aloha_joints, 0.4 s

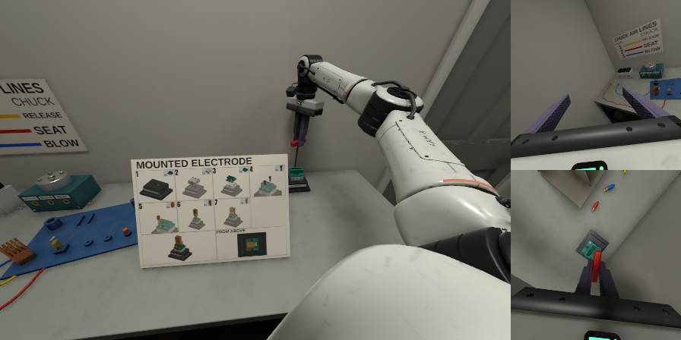R joints 112 58 -102 40 -88 103 -101, 488 -607 1087, 0 0 -100, 99 -14 0, 15. L joints 9 74 60 129 -110 94 7, 399 491 1340, 94 21 -27, 11 -93 -34, 128. Torso joints 386. Base. Head -42 34. Camera 136 -59 1374, 62 -55 -56, -67 -74 0
[0.151, 1.284, 1.040, 2.253, -1.928, 1.638, 0.121, 1.00, 1.961, 1.015, -1.783, 0.707, -1.534, 1.806, -1.761, 0.12, 0.386, 0.000, 0.000, 0.000, -0.732, 0.593]

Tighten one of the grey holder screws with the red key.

[0.151, 1.284, 1.040, 2.253, -1.928, 1.638, 0.121, 1.00, 1.951, 1.022, -1.756, 0.716, -1.550, 1.811, -2.549, 0.00, 0.386, 0.000, 0.000, 0.000, -0.730, 0.593]
